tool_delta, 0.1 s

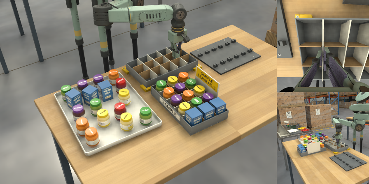R 164 952 1470, 0 100 0, -85 0 -53, 2. Base. Camera 1009, -3 63 78, 100 4 0

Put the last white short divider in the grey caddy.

R500500501500500500515 B500500500
